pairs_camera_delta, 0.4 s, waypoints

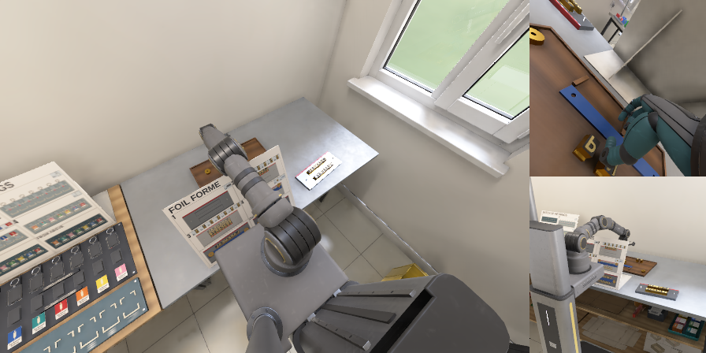R -160 -10 886, 0 54 84, 56 70 -44, 20, tips 14 17 90, 14 62 91, 5 37 62. Base. Head -34 58. Camera 766, 0 -54 -84

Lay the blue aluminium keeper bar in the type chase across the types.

position x=+0 y=+10 z=+15 rotation rx=+0.1 ry=-0.1 rz=+0.1 thumb thumb_x=+0 thumb_y=+0 thumb_z=+0 index index_x=+0 index_y=+0 index_z=+1 middle middle_x=+0 middle_y=+0 middle_z=+0 | base forward=+0 left=+0 turn_left=+0.0
